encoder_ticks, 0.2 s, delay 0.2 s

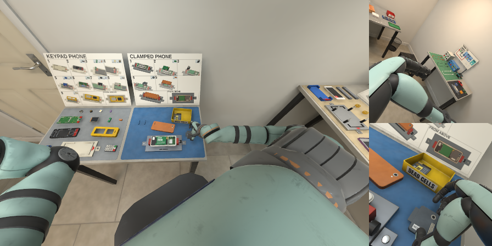R joints 2 58 -41 128 22 -75 123, 353 -251 872, 19 32 -93, 87 -49 0, 34, tips 13 8 92, 13 71 93, 5 37 62. L joints 67 -2 38 132 72 100 -132, 354 490 1366, 74 66 -17, 68 -70 21, 81, tips 13 10 103, 18 -89 104, 3 -89 105. Torso joints 340. Base. Head -31 53. Camera 76 -39 1459, 48 -31 -82, -51 -86 2
2074,2713,1583,3508,2297,1198,3452,34,13,8,92,13,71,93,5,37,62,2810,2021,2481,3554,2869,3185,552,81,13,10,103,18,-89,104,3,-89,105,340,0,0,2048,1697,2650

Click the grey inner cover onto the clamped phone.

2069,2700,1575,3487,2272,1217,3448,34,13,7,92,13,71,93,5,37,62,2809,2021,2481,3554,2869,3185,552,81,13,10,103,18,-89,104,3,-89,105,340,0,0,2048,1697,2650
